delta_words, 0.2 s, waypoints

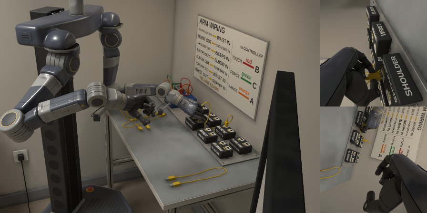R -5 585 1103, 81 53 -25, 30 0 95, 23, tips 16 20 106, 16 74 107, 7 43 74, -10 40 66, -22 39 60. L 233 776 1498, 76 61 25, -39 12 91, 4, tips 15 -33 107, 18 -59 110, 7 -45 63, -10 -43 56, -22 -42 51. Base. Camera 1637, 1 43 90, 100 -3 0

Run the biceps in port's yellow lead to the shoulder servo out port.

R right 0 tipaway 0 open 1t500500500i500500500m500500499r500500500l500500500 L left 2 down 12 away 1 tipleft 1 close 4t505481489i505521485m500500500r500501500l500500500 B500500500
